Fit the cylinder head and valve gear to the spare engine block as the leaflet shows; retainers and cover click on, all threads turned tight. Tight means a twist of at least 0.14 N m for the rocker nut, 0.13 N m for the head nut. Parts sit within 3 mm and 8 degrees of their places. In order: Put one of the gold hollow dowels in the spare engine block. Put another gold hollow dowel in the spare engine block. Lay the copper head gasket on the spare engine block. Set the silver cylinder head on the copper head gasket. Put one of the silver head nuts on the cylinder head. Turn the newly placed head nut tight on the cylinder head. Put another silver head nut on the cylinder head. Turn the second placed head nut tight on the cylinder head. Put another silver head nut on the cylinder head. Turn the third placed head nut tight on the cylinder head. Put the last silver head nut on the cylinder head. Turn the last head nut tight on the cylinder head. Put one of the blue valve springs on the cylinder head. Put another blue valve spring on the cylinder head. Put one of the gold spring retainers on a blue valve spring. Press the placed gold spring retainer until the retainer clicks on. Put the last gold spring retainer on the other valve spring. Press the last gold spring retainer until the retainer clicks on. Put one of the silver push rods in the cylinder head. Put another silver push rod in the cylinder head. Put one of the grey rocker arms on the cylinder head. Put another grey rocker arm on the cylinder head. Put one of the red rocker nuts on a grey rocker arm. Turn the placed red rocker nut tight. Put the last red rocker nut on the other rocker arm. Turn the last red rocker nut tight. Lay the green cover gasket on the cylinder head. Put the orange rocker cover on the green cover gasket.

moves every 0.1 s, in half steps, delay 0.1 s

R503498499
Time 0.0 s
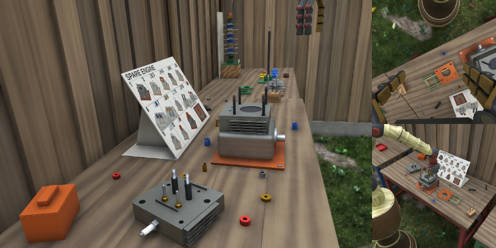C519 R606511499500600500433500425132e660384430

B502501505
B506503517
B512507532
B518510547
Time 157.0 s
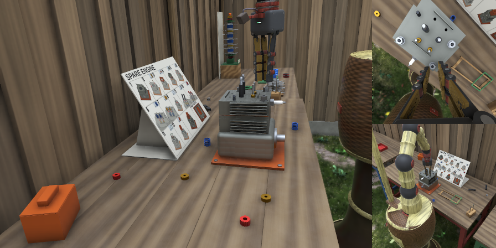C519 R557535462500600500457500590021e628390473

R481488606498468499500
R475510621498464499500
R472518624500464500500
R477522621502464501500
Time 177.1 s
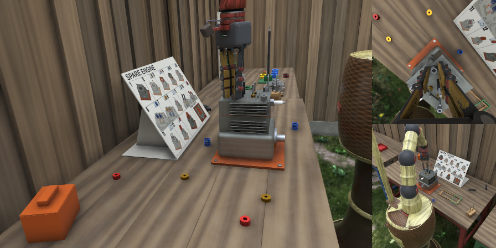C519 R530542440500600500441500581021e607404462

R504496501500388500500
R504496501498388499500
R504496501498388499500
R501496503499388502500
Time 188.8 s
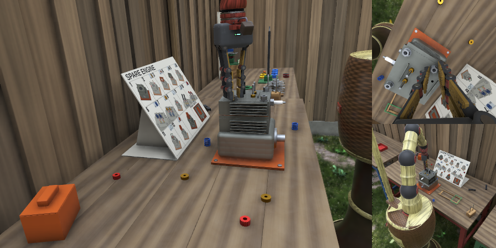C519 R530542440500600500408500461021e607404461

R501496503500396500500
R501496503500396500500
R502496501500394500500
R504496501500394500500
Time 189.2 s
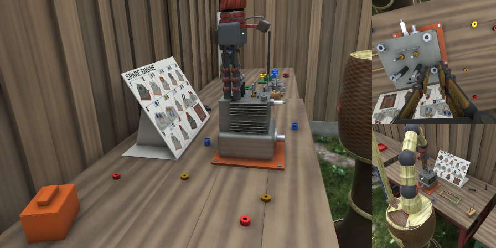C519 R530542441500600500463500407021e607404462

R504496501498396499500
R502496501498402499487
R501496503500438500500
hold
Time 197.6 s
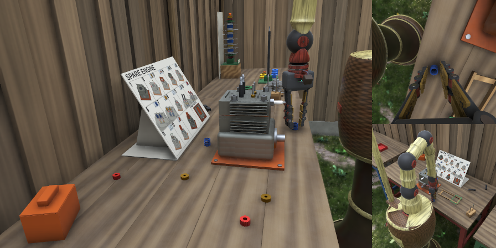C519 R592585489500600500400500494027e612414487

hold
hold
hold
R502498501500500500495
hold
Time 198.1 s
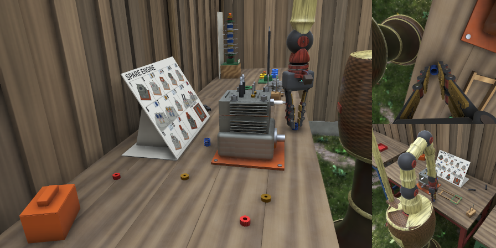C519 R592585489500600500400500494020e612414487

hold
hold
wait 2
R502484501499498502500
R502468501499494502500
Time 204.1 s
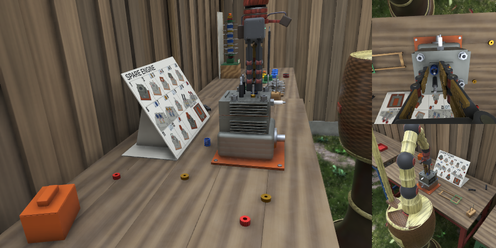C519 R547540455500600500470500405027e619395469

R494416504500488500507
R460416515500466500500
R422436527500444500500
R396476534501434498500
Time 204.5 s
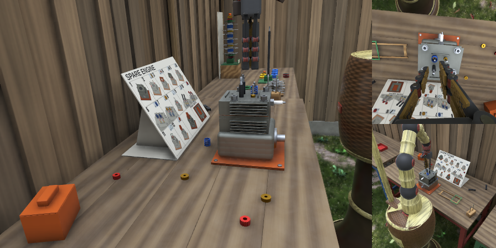C519 R542523456499600500487500401028e625390471

R386514537501432498500
R402554535500434500500
R426586528499436502500
R453606519499436504500
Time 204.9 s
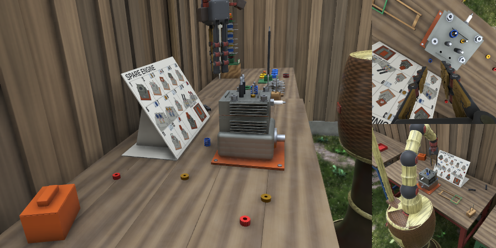C519 R519530463501600500536500407034e608399473

R468616512499436504500
R480624508501436503500
R487626506501436503500
R494618504499440504500
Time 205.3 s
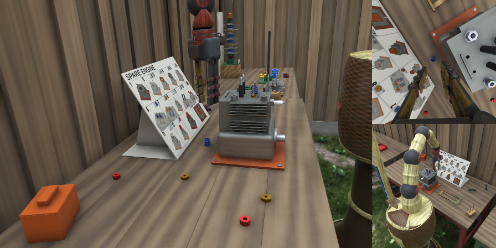C519 R512559466501600500579499438034e590419473

R499604504499446504500
R503578503499460502500
R502552501499474502500
R502528501499486502500
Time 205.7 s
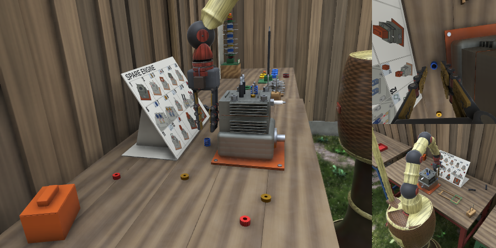C519 R511575466501600500593499463034e584429473

R504516501
hold
R504500501
hold
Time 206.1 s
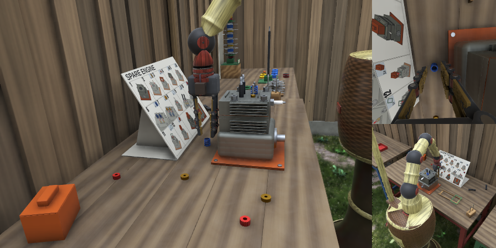C519 R511579466500600500594499467034e582432472

hold
R501510498
R499522496
R501526496
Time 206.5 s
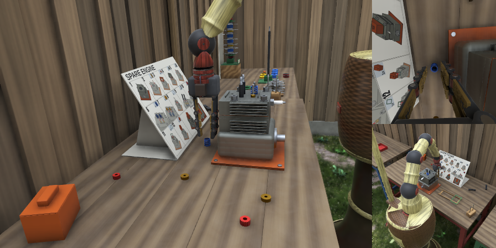C519 R511581466500600500594500467034e582433472

R503520499
R504512501
hold
hold
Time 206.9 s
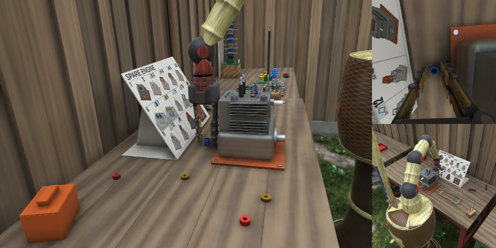C519 R511585466500600500594500467034e580437472

R504496501500500500481
hold
R502496501
hold
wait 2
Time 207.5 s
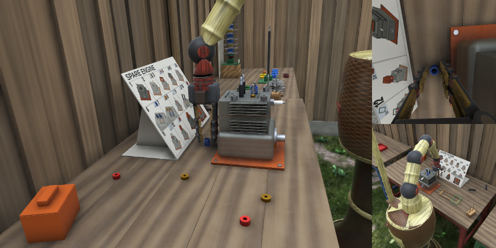C519 R511585466501600500594499467031e580437472

hold
hold
hold
hold
R502484501499502502500
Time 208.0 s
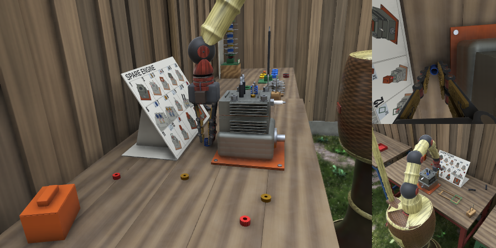C519 R511585466501600500594499467020e580437472

R504468501499504502500
R504440501500510500500
R504418499501518498500
R505394498500524500500
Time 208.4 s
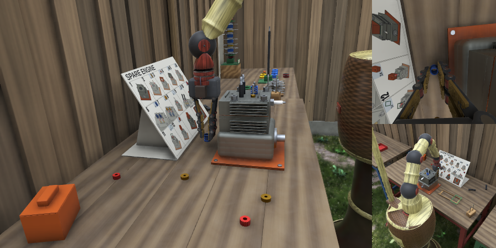C519 R511577466500600500592500462020e584429472

R510382495500526500500
R515374493500528500500
R521376489501530498500
R530380483501530498500
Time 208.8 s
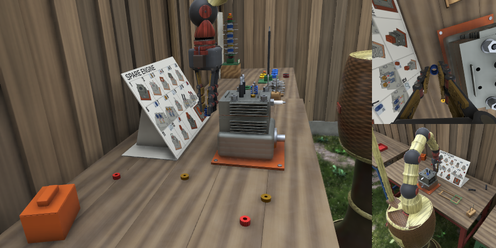C519 R513555465499600500584501446020e593416472

R538384478501530498500
R554392469499530497500
R570406460499528497500
R586430451501528498500
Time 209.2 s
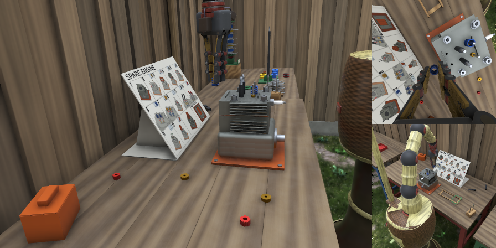C519 R521531459499600500570501429020e607401471

R594454447501530498500
R586492451499528497500
R569522461499522497500
R540538478499516497500
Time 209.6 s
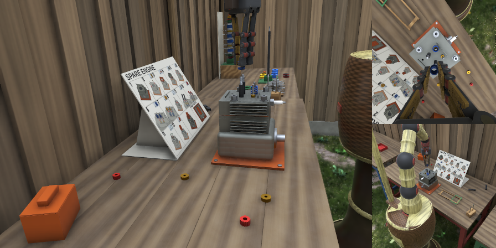C519 R539522449499600500554501416020e623391468

R516534491498510499500
R506524500498506499500
R506512502
hold
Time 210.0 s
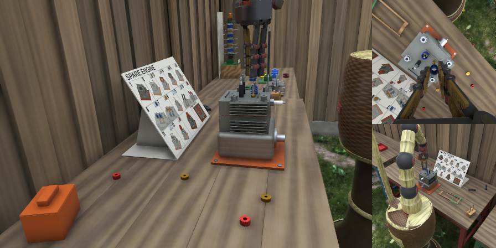C519 R544530446501600500546500411020e622393466

hold
R502496501
R502498501
hold
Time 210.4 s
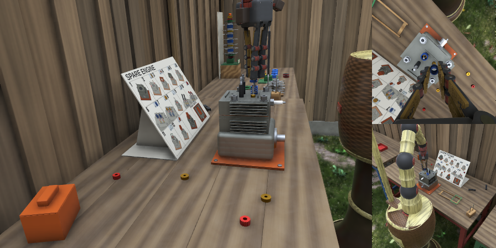C519 R544530445500600500546500411020e622393466

hold
R501502503
R501506503
R502510501
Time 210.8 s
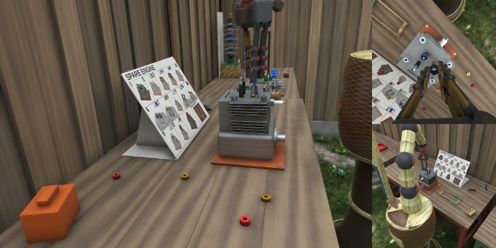C519 R544531445500600500546500411020e622393466

R502512501
R504522501
R504528501
R504526501
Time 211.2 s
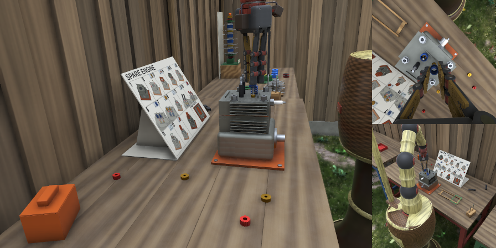C519 R544535445500600500546500411020e620395466

R502518501
R504514501
R504512501
hold
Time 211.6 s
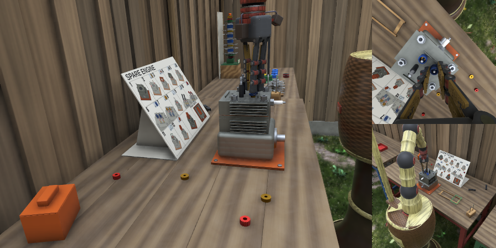C519 R544540445500600500546500411020e617397465

hold
hold
R503498503500500500510
R503498503500500500507
hold
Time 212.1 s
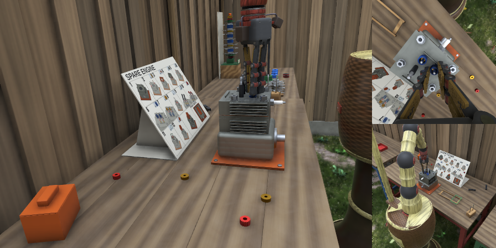C519 R544541446500600500546500411020e616398465

hold
R502496501
hold
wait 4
R502482501
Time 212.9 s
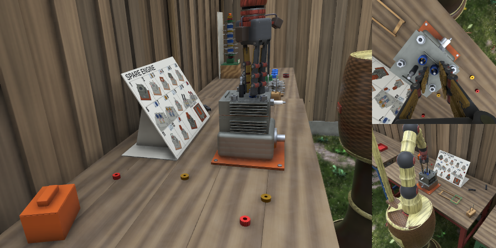C519 R544541446500600500546500411027e616398465

R502466501
R502436501
R495416496500504500507
R463416478500510500500
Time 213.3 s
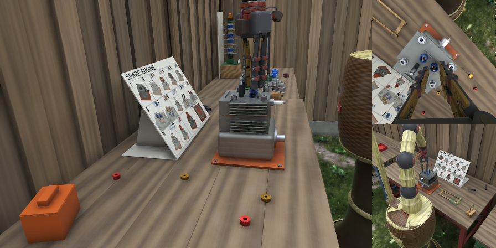C519 R544535446500600500546500411027e620395466

R430440459500514500500
R404482444500516500500
R397518439500516500500
R399544440500514500500
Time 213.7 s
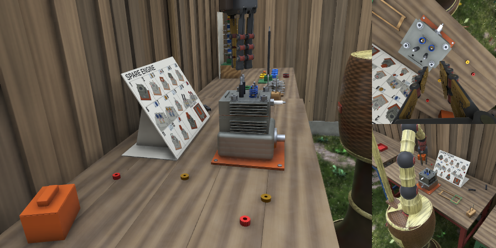C519 R531522438500600500537500407032e615396463

R405554444499514502500
R414566450499516502500
R422578452499516504500
R432594458499514504500
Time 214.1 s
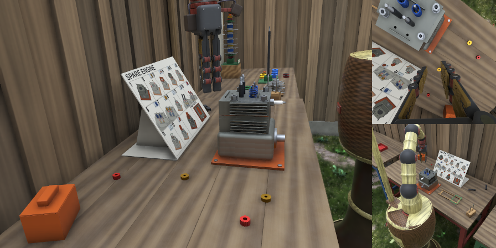C519 R510534425501600501527500404034e596413454

R442606466499514504500
R456614475499516504500
R469618480499516504500
R481614487499514504500
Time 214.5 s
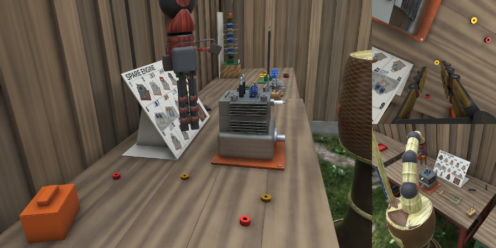C519 R495560417501600501514500401034e580440447

R490602492499512504500
R496576499499510502500
R502552501499506502500
R502528501
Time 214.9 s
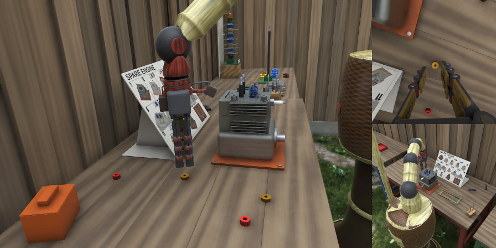C519 R493578415501600501507501400034e576451445

R504514501
R502502501
R504500501
hold
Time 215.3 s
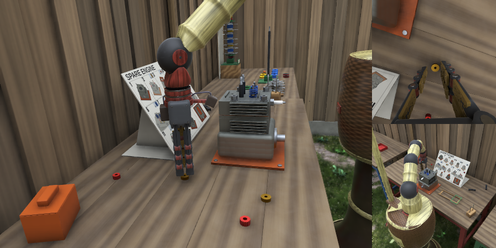C519 R493583415500600500506500400034e575454445

hold
R503506499
R501516496
R503520497
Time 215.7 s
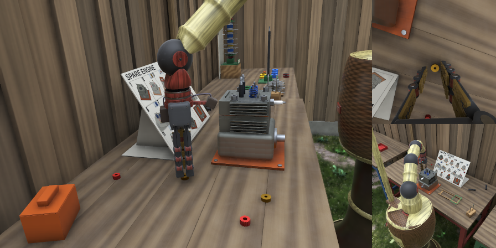C519 R493585414500600500506500400034e575456444

R503514499
hold
R503498503
R501496503499500502478
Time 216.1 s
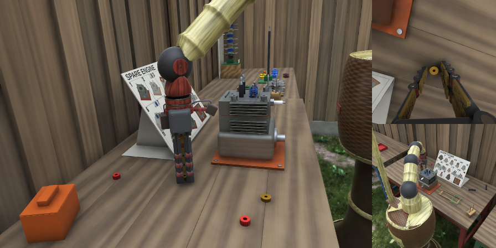C519 R493588414500600500506500400034e575458444

hold
R504496501500500500500
hold
hold
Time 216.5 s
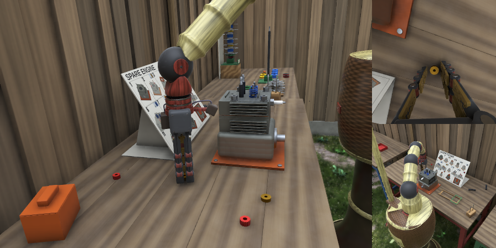C519 R493588414500600500506500400032e575458444

hold
hold
R502496501
hold
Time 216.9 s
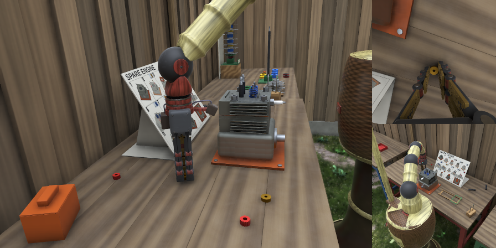C519 R493588414500600500506500400020e575458444

hold
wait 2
R504482501
R506466502500502500500
R509438503500506500500
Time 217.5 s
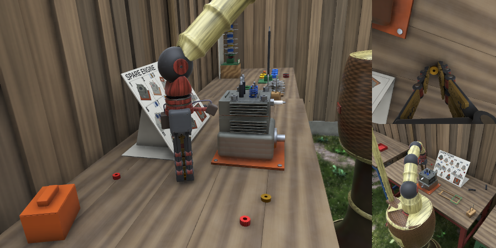C519 R493586414500600500506500400020e575455444

R521416506500508500500
R541396511500510500500
R560392516501512498500
R578396520501512498500
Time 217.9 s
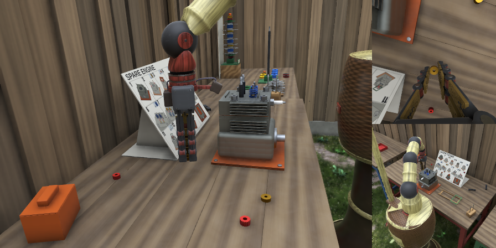C519 R497571415499600500500500400020e580442446

R589408524501512498500
R596418529501512498500
R599422532501512496500
R600422536501512496500
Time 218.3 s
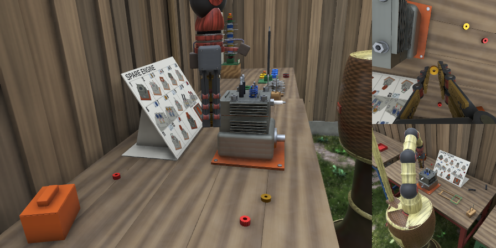C519 R517550421498600500490500400020e599413452

R595422543501512496500
R588422557501512498500
R579426569499512497500
R563428585499514496500
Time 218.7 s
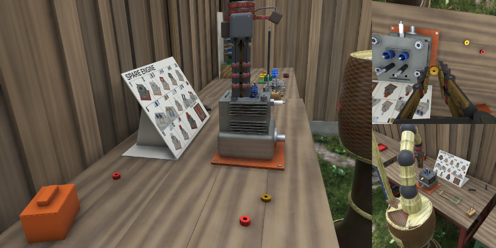C519 R535536429498600500483500402020e613400458

R548440596501514496500
R537474592503512499500
R527512578503510499500
R516532549
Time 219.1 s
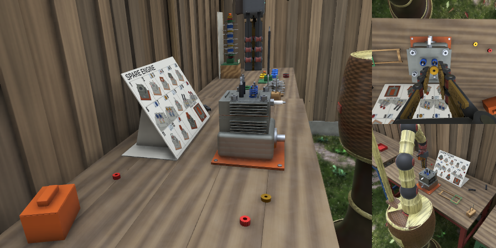C519 R545525448499600499473499404020e626390468

R508536520501504498500
R502526505
R504514501
hold
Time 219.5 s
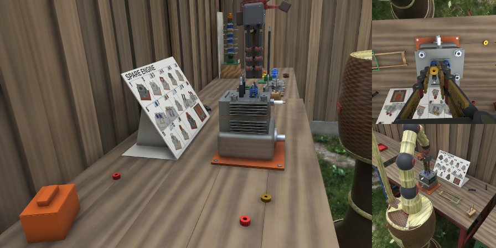C519 R547532454501600500470500405020e623392470

R505498504
hold
hold
hold
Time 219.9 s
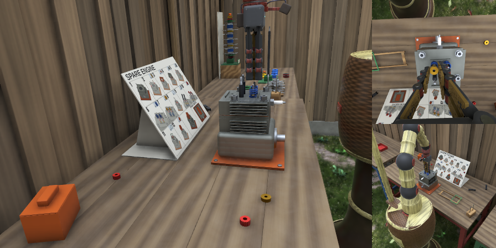C519 R547533455500600500470500405020e623393470

hold
R503498499
R503500499
R503506499
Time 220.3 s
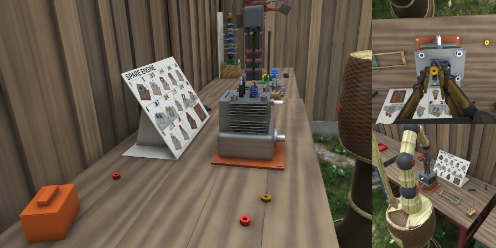C519 R547533454500600500470500405020e623393470

R502508501
R502510501
R502510501
R502516501
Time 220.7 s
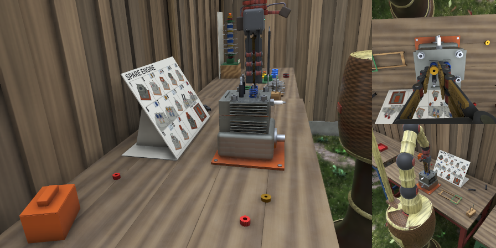C519 R547535454501600500470500405020e622394469

R502518501
R502516501
R502520501
R502520501500500500500
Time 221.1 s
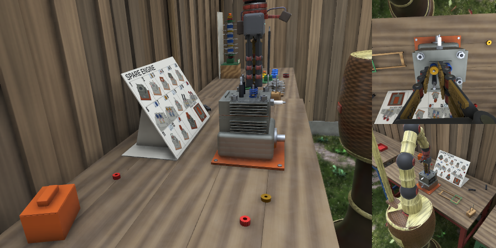C519 R547538454500600500470500405020e620395469

hold
hold
R502512501
R502504501
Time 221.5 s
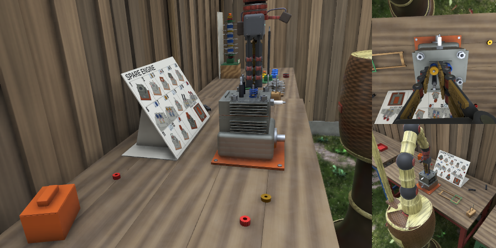C519 R547538454500600500470500405020e619395469

R502498501
R502494501
R502492501
hold
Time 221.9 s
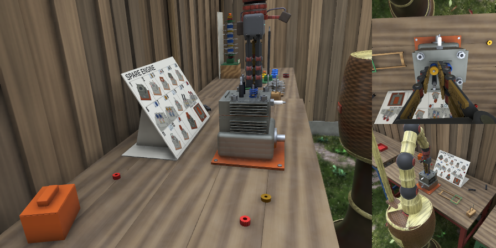C519 R547538454501600500470500405020e620395469

hold
R502488501
R502486501
R502496501
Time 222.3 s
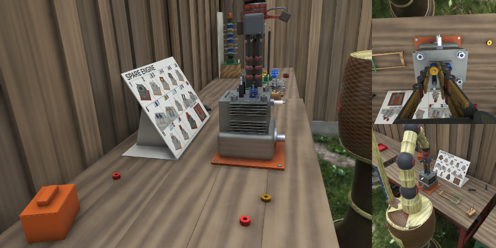C519 R547537454500600500470500405020e621395469

R502506501
R502506501
R502500501
hold
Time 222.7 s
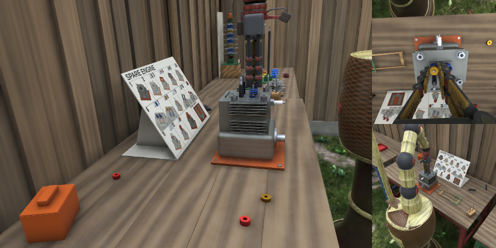C519 R547538454500600500470500405020e620395469

hold
R502498501500500500510
R502498501500500500507
hold
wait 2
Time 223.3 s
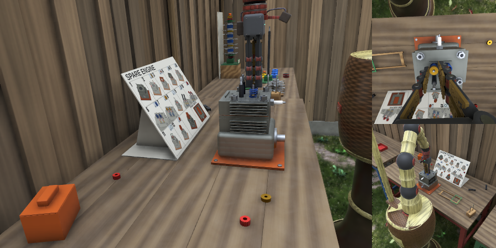C519 R547538454500600500470500405024e620395469

hold
R504494501
R504486501
R502480501
